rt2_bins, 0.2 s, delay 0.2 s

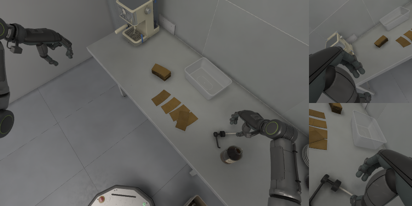R 584 -627 82, -8 8 -99, 98 18 -7, 45, tips 18 24 148, 28 87 149, 8 87 149, -12 48 78, -25 46 71. L 735 191 356, 0 0 -100, -76 65 0, 46, tips 18 -23 148, 28 -88 149, 8 -87 149, -12 -48 78, -26 -46 71. Camera 260 -273 900, 47 7 -88, 9 -100 -3

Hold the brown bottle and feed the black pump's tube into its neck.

0 126 130 107 128 128 127 187 128 134 128 128 123 128 128 123 128 128 128 128 128 128 128 128 128 128 128 128 128 152 128 128 128 128 128 128 128 128 128 128 128 128 128 128 128
